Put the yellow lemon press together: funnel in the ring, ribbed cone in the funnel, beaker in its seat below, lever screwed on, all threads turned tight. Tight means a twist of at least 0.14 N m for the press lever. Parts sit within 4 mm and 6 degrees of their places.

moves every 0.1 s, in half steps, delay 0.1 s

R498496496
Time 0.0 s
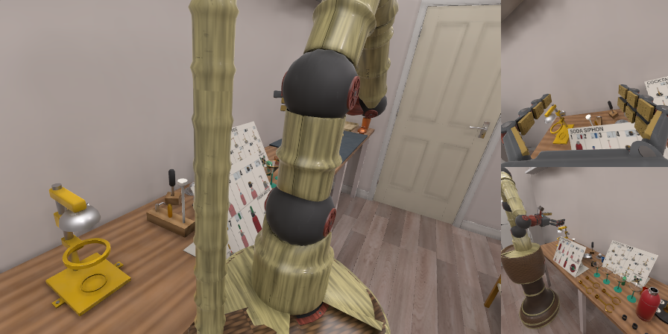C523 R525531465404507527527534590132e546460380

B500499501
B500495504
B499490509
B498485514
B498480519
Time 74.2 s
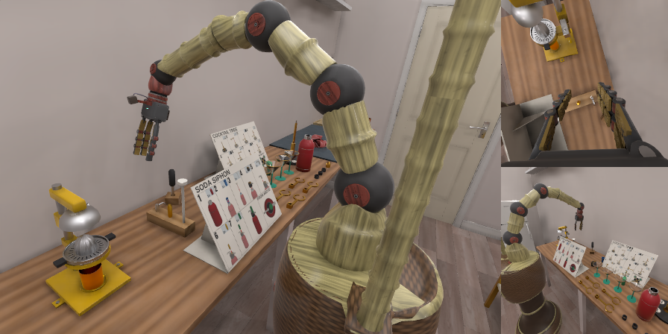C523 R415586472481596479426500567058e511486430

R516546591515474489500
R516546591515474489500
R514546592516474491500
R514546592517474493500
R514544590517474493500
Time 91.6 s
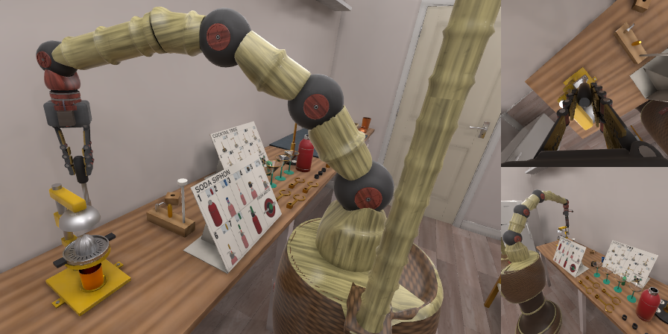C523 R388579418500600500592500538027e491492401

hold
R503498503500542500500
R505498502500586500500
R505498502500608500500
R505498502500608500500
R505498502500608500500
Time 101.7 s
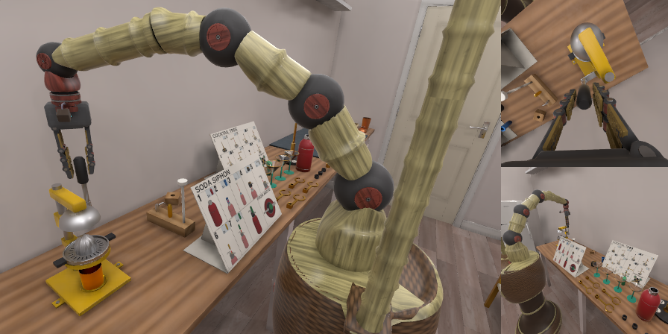C523 R388580418500600501418500443036e491492401

R504496500500384500500
R504496500500382500500
R503496503500382500500
R503496503500382500500
R503496501500382500500
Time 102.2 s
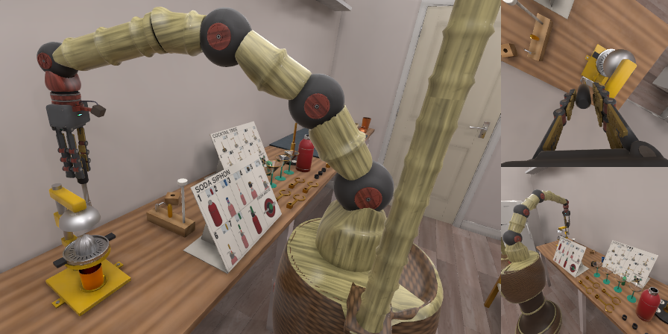C523 R388580418500600500518500402036e491492401

R504496500500382500500
R504496500500382500500
R504496500500384500485
R503496501500384500500
R503498501500390500500
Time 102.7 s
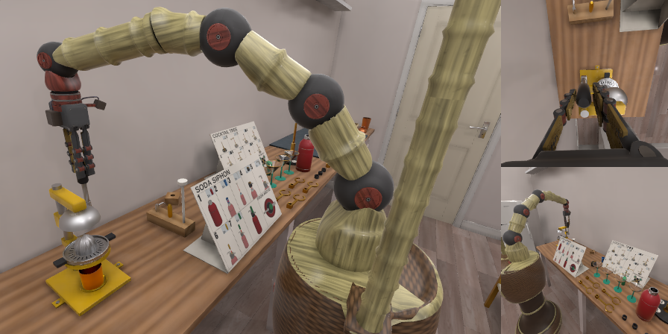C523 R388579418500600500594500466036e491492401

R503498501500428500500
hold
hold
R505496502500500500500
hold
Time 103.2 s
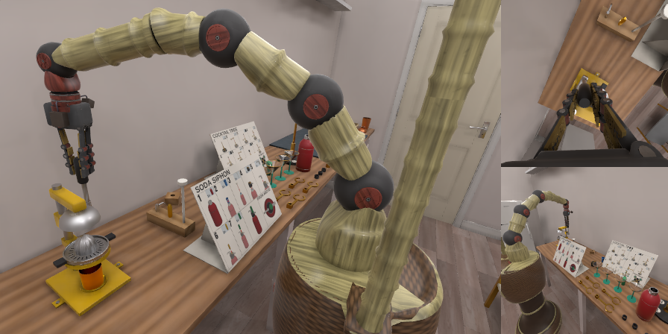C523 R388580418500600500600500497027e491492401

hold
R504496500500546500500
R504496500500592500500
R504496500500616500500
R504496500500618500500
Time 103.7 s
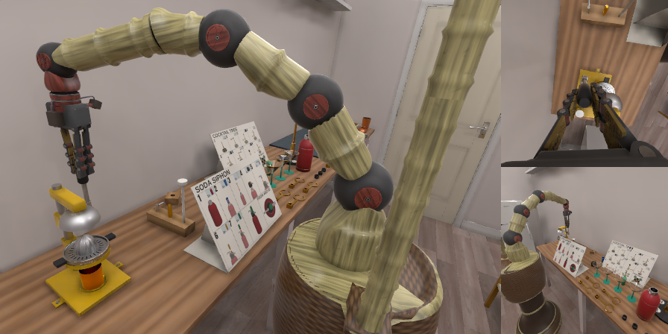C523 R388580418500600500586500449027e491492401

R506496500500618500500
R506496500500618500500
R506496500500618500500
R506496500500618500500
R506496498500616500500
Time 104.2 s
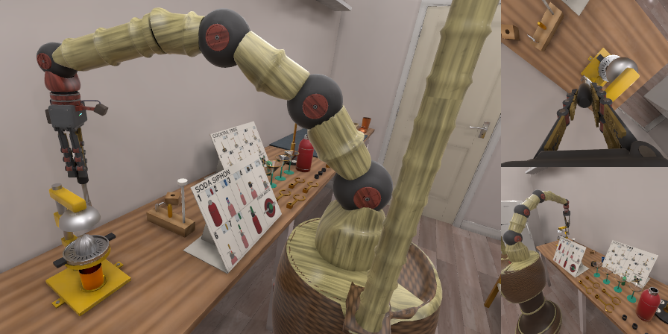C523 R388580419500600500498500400027e491492401

R507496497500616500500
R507496497500618500500
R507496495500618500500
R505496496500618500500
R505496496499618498500
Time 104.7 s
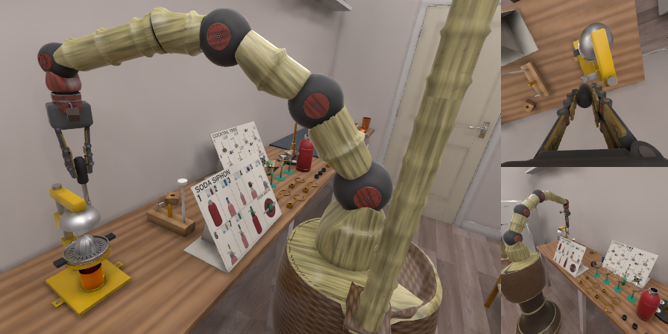C523 R388580419499600501413500451027e492491401

R505496496497618499500
R504496494498618501500
R504496494500618500500
R502496495498616501500
R502496495498616501500
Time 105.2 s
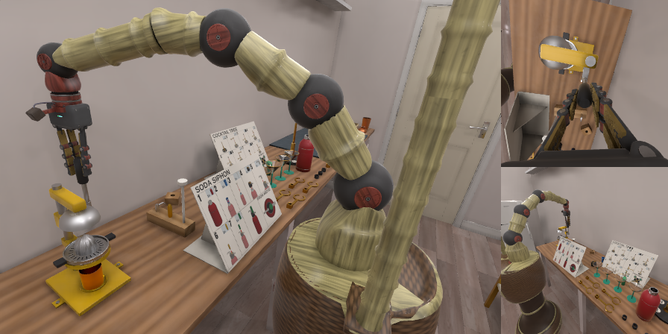C523 R388580419501600501414500551027e491492401

R502496495498618501500
R500496496498618501500
R500496496499610503510
R501496497499570503500
R501496497498528501500
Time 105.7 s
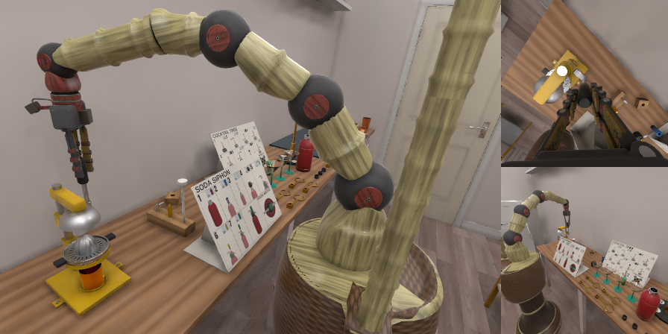C523 R388580419501600500489500599027e491492401

hold
R503496501500500500500
hold
R505494502501492502500
R505496502500454500500
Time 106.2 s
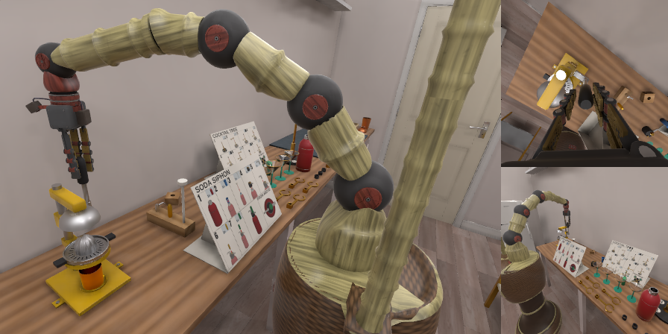C523 R388580418500600500489500599037e491492401

R504498500500410500500
R503498501500388500500
R503496501500382500500
R504496500500382500500
R504496500500382500500
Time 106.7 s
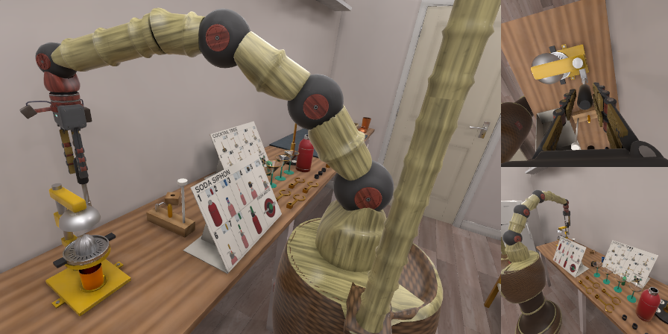C523 R388580418500600501414500551037e491492401

R504496500500382500500
R503496501500382500500
R503496501500382500500
R503496503500384500500
R505496502500384500500
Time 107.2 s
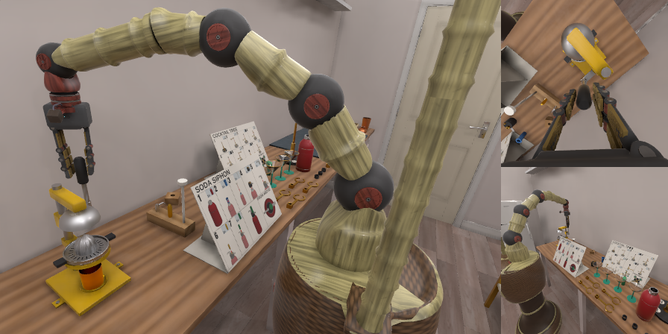C523 R388580418500600501412500452037e491492401

R504496500499382498500
R504496500499382498500
R503496501500382500500
R503498501500382500500
R504496500500382500500
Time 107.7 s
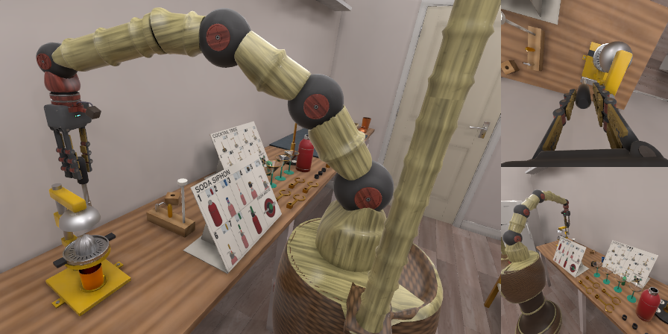C523 R388580418500600500498500400037e491492401

R504496500500384500500
R505496502498384501500
R503496503500382500500
R503496503500382500485
R503496501500382500500
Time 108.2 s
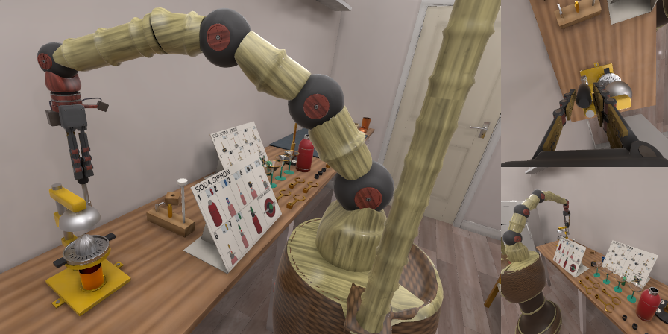C523 R388580418500600500585500448037e491492401

R504498500500390500500
R504496500500428500500
R504496500
hold
hold
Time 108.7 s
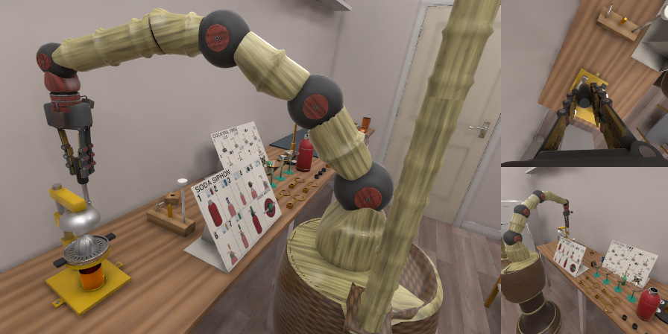C523 R388580418500600500600500498027e491492401

R504496500498500501494
hold
hold
R503496501501542502500
R503496501501586502500
R503496501500608500500
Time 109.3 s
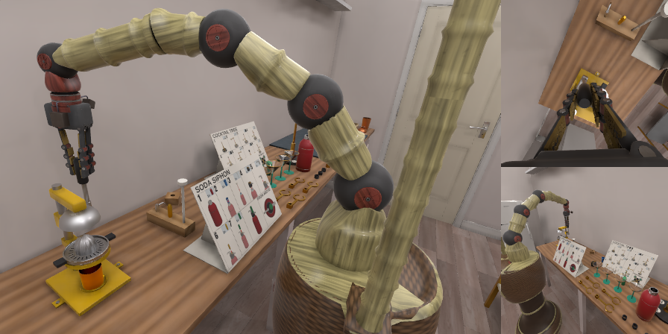C523 R388580418500600500598500479027e491492401

R504496500500608500500
R504496500501608502500
R504496500500608500500
R504496500500608500500
R504496500500608500500
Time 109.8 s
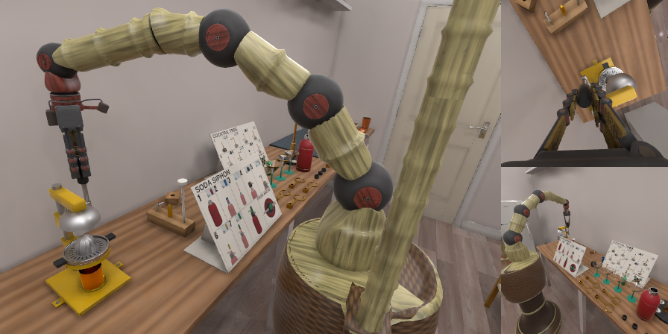C523 R388580419500600500539500408027e491492401

R506496500500608500500
R506496498500608500500
R506496498500608500500
R506496498500608500500
R506496498500608500500
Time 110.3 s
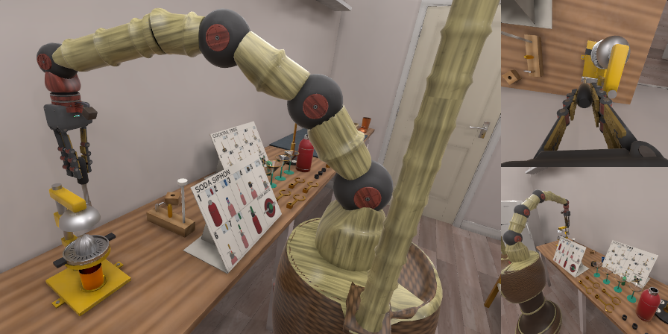C523 R388580419500600500447500415027e491492401

R505496496500608500500
R505496496500608500500
R505496496500608500500
R503496497498608501500
R503496497498608501500
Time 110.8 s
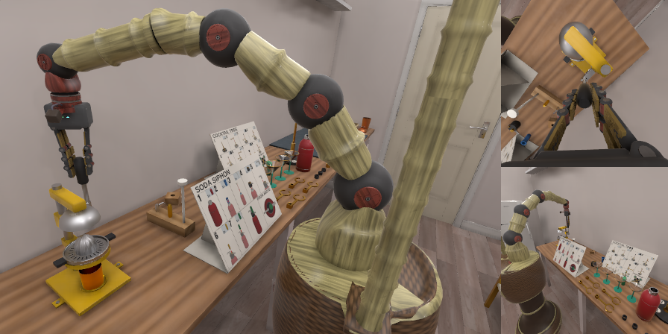C523 R388580419500600501400500495027e491492401

R502496495498608501500
R502496495498608501500
R500496496498606501500
R500496496499606503500
R500496496501608502500
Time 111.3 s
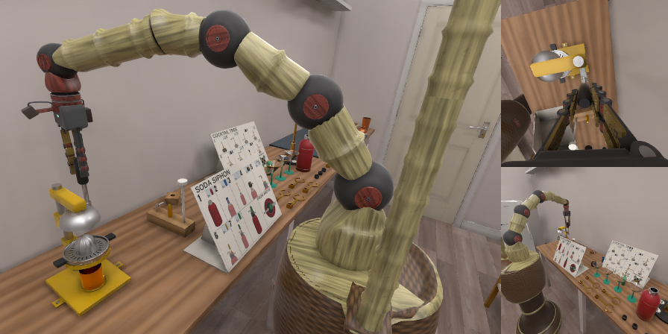C523 R388580419501600500438500579027e491493401

R501496497501602502510
R501496497498566501509
R501496497499526503500
hold
hold
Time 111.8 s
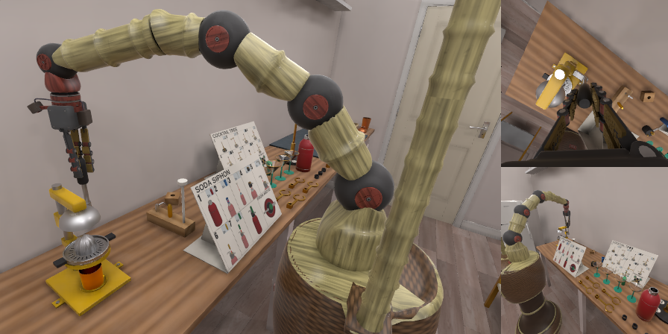C523 R388580419501600500492500600028e491492401

hold
R503496503500492500500
R504494505500454500500
R503496503500414500500
R504496500498390501500
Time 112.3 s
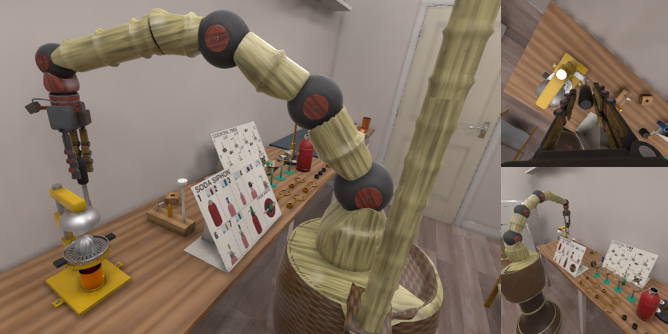C523 R388580418500600500471500596036e491492401

R504498500500386500500
R504496500500386500500
R504496500500386500500
R503496501500386500500
R503496503500386500500
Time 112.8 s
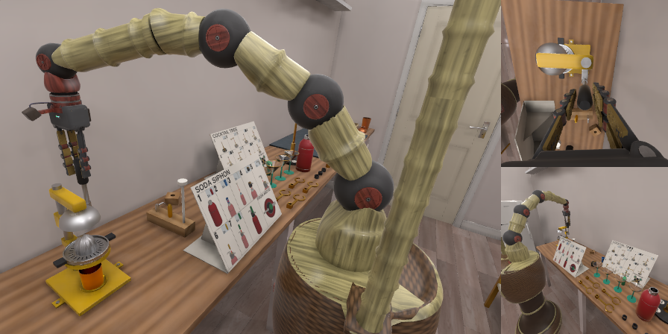C523 R388580418500600500404500527036e491492401

R505496502500386500500
R504496500500386500500
R504496500500386500500
R503496501500384500500
R503496501500386500500
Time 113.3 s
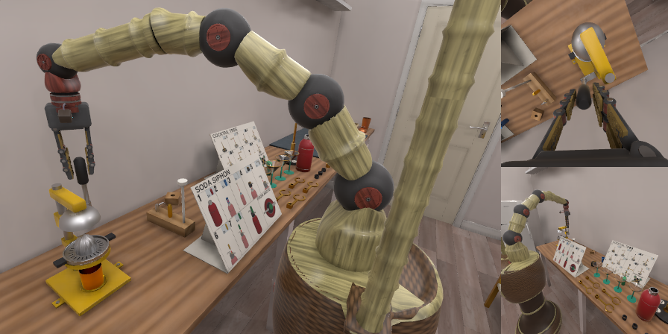C523 R388580418500600500426500432036e491492401

R503496501500386500500
R505496502500386500500
R505496502500386500500
R504496500500386500500
R503496501500386500500
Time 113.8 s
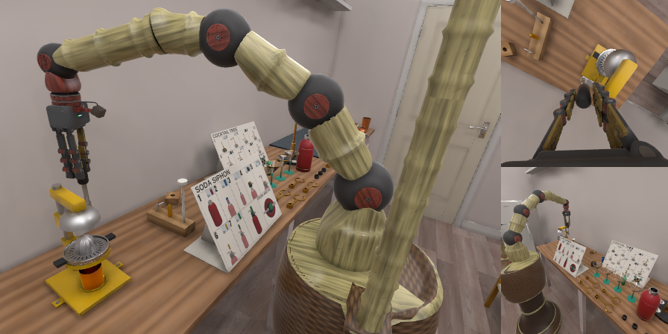C523 R388580418500600500519500402036e491492401

R503498501500386500500
R503498501500386500481
R504496500500386500500
R504496500500392500500
R504496500500430500500
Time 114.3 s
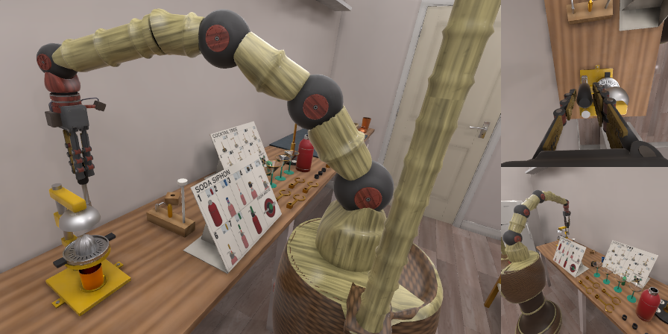C523 R388580418500600500593500464036e491492401

R504496500500472500500
hold
hold
hold
hold
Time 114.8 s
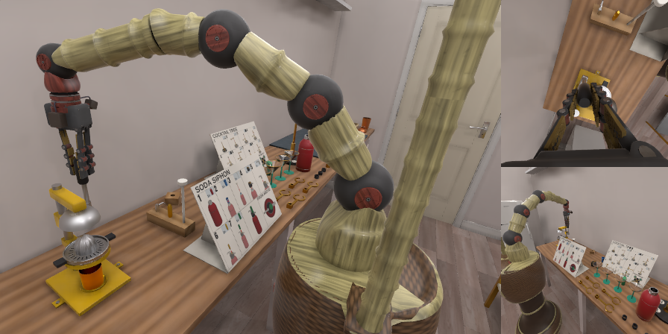C523 R388580418500600500599499485027e491492401

R503496503501546502500
R503496503501590502500
R503496503501614502500
R505496502501614502500
R504496500501614502500
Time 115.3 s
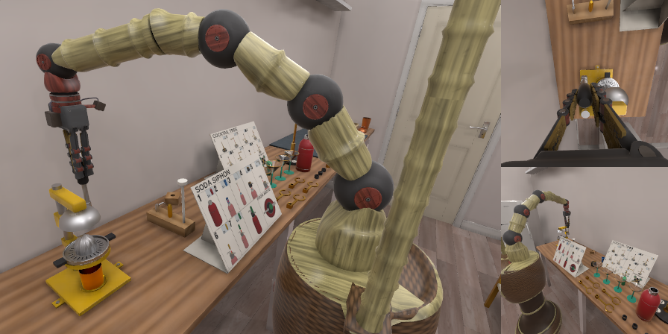C523 R388580418500600500572500431026e491492401

R506496500501616502500
R506496500501616502500
R506496500500614500500
R506496500500614500500
R506496498500616500500
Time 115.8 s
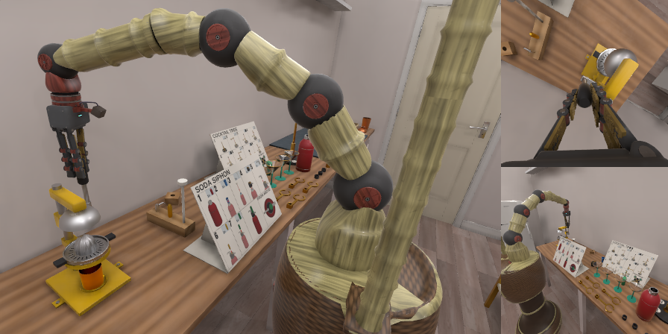C523 R387580419499600500479500402026e491492401

R506496498500616500500
R505496496500614500500
R505496496500614500500
R505496496499616498500
R504496494497616499500
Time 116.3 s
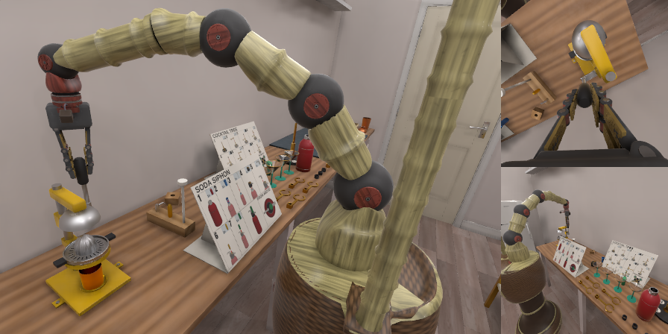C523 R388580419500600501406500467026e491492401

R504496494498614501500
R502496495500614500500
R502496495498614501500
R500496496498616501500
R500496496498608501500
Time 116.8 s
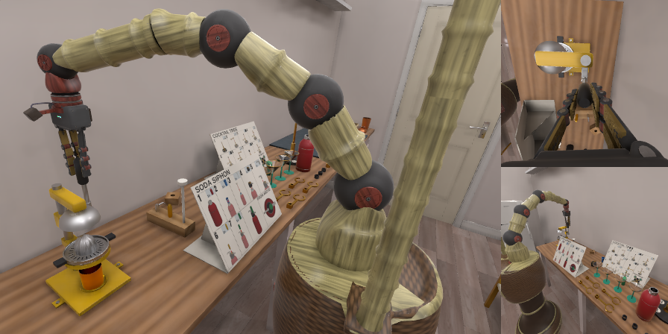C523 R388580419501600501423500563026e491492401

R500496496498570501500
hold
R501496497499506503500
hold
hold
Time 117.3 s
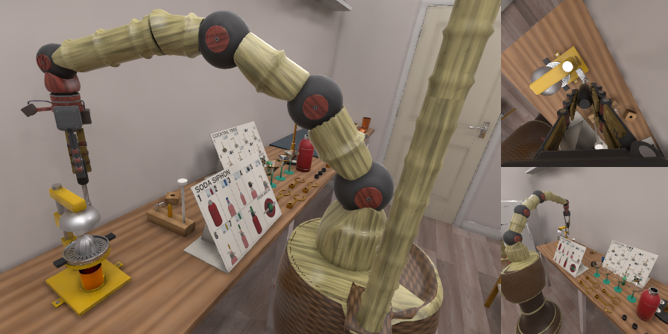C523 R388580419501600500454500589026e491493401

R504496500500500500500
hold
hold
hold
R505496502
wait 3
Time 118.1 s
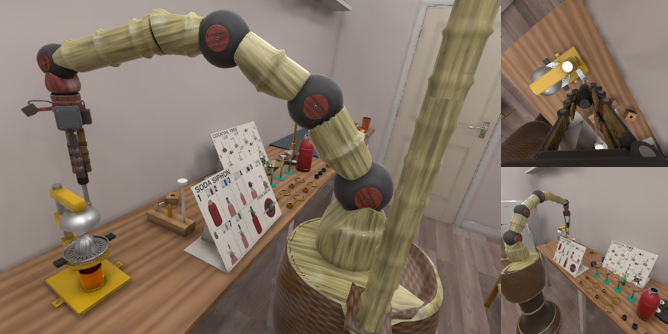C523 R388580419501600500455500589026e491492401

R504496500500500500519
hold
R502494499
R502486499
R504474498
R506452498
R514436498
R527426497
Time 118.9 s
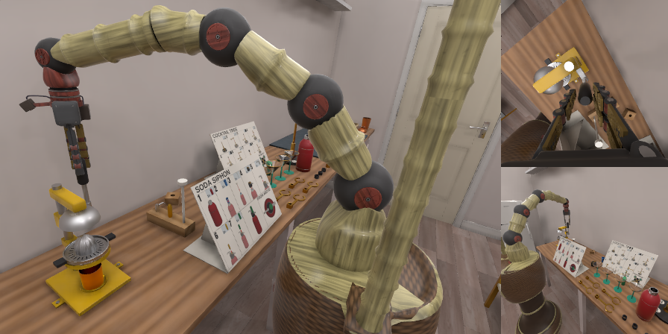C523 R388574418501600500455500589045e492490401

R543426495
R562438492
R573452489
R575470488500500500500
R566480487
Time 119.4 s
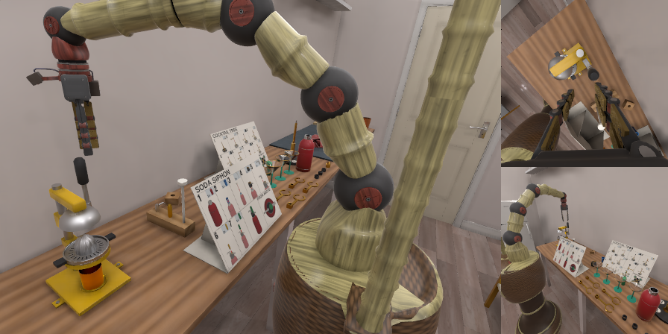C523 R400560416500600500455500589045e504480399

R547490493
R529492497
hold
R506496500
hold
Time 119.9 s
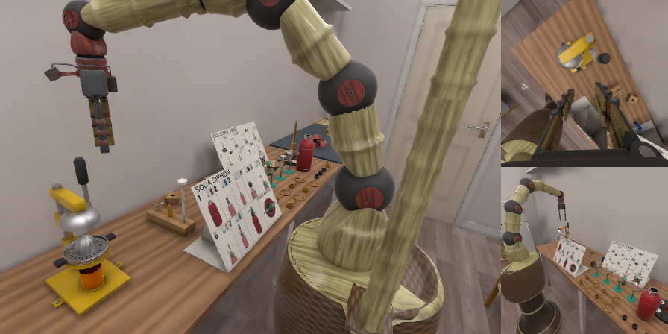C523 R410558414500600500455500589045e513473397

hold
hold
hold
hold
hold
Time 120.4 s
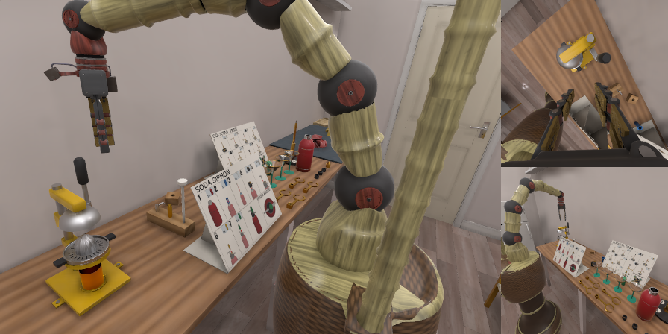C523 R410558414500600500455500589045e513473397

hold
hold
hold
hold
hold
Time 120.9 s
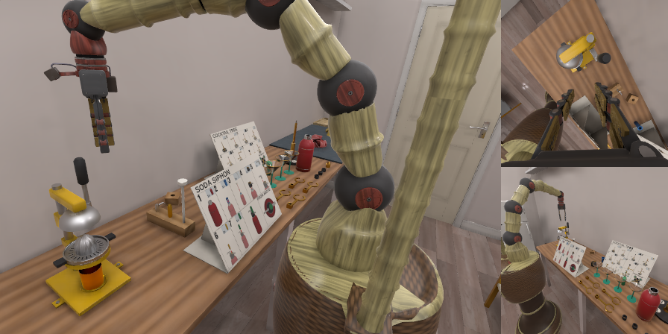C523 R410558414500600500455500589045e513473397

hold
hold
hold
hold
hold
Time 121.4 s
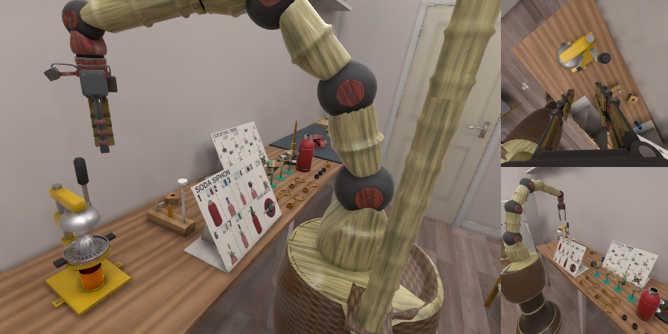C523 R410558414500600500455500589045e513473397

done
